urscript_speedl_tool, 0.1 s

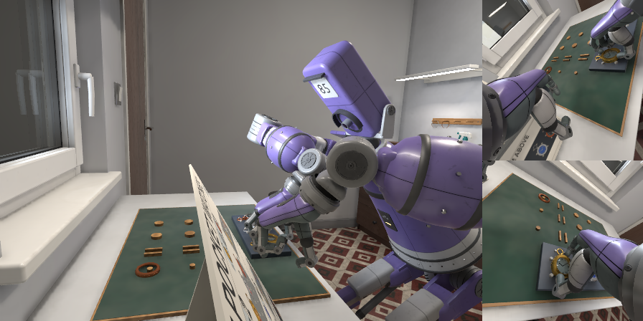R 78 305 663, 0 100 0, -98 0 18, 27, tips 16 17 107, 16 76 108, 7 43 71, -10 40 63. L 78 253 464, 0 100 -1, 89 0 -46, 34, tips 15 -13 110, 15 -80 111, 6 -43 74, -10 -41 66. Base. Camera 1114, 0 15 99, 100 -3 0

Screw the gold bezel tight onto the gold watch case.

speedl(in_tool([0.007, -0.004, 0.009, 0.00, 0.00, 1.13]), a=5) # right
rq_move(222) # right
set_thumb([0.000, 0.009, 0.001]) # right
set_index([0.000, -0.011, 0.000]) # right
set_middle([0.000, 0.000, 0.000]) # right
set_ring([0.000, 0.000, 0.000]) # right
speedl(in_tool([0.000, 0.000, 0.000, 0.00, 0.00, 0.00]), a=5) # left
rq_move(165) # left
set_thumb([0.000, 0.000, 0.000]) # left
set_index([0.000, 0.000, 0.000]) # left
set_middle([0.000, 0.000, 0.000]) # left
set_ring([0.000, 0.000, 0.000]) # left
set_base([0.000, 0.000, 0.00])
